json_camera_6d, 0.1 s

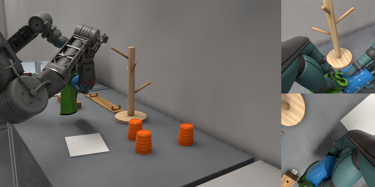R -226 -50 1143, -46 22 86, 29 95 -9, 44, tips 13 15 125, 21 74 125, 3 75 126, -12 65 121. L -261 -102 1185, 16 99 -2, -85 13 -51, 2, tips 16 -33 125, 22 -51 126, 4 -49 126, -12 -47 122. Base. Camera 1262, 2 -96 -27
{"right": {"position": [-0.226, -0.050, 1.143], "rotation": [0.839, -0.204, 0.505, 0.288, 0.953, -0.094], "gripper": 0.044, "thumb": [0.013, 0.015, 0.125], "index": [0.021, 0.074, 0.125], "middle": [0.003, 0.075, 0.126], "ring": [-0.012, 0.065, 0.121]}, "left": {"position": [-0.261, -0.102, 1.185], "rotation": [0.499, -0.100, -0.861, -0.851, 0.132, -0.509], "gripper": 0.002, "thumb": [0.016, -0.033, 0.125], "index": [0.022, -0.051, 0.126], "middle": [0.004, -0.049, 0.126], "ring": [-0.012, -0.047, 0.122]}, "base": [0.000, 0.000, 0.000]}

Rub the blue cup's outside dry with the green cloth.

{"right": {"position": [-0.219, -0.053, 1.131], "rotation": [0.758, -0.399, 0.516, 0.460, 0.888, 0.012], "gripper": 0.029, "thumb": [0.017, 0.045, 0.118], "index": [0.020, 0.058, 0.122], "middle": [0.005, 0.065, 0.123], "ring": [-0.012, 0.065, 0.121]}, "left": {"position": [-0.278, -0.119, 1.209], "rotation": [0.500, -0.102, -0.860, -0.851, 0.126, -0.510], "gripper": 0.000, "thumb": [0.021, -0.079, 0.099], "index": [0.017, -0.022, 0.110], "middle": [0.005, -0.034, 0.117], "ring": [-0.012, -0.047, 0.122]}, "base": [0.000, 0.000, 0.000]}
